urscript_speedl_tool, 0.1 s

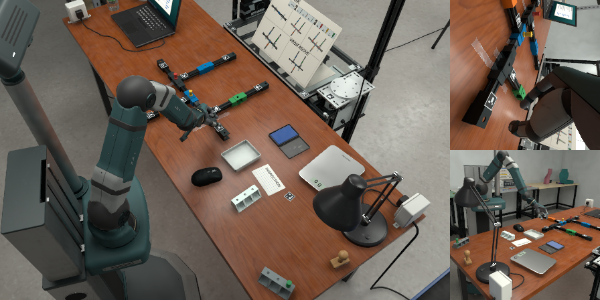R -29 1169 1053, 67 72 17, -24 -1 97, 14, tips 15 26 124, 15 67 125, 6 44 74. Base. Camera 1277, 0 79 61, 100 0 0

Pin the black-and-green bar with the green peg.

speedl(in_tool([-0.046, -0.273, 0.055, 0.30, 0.00, 0.31]), a=5)
rq_move(217)
set_thumb([0.000, 0.000, 0.000])
set_index([0.000, 0.000, 0.000])
set_middle([0.000, 0.000, 0.000])
set_base([0.000, 0.000, 0.00])
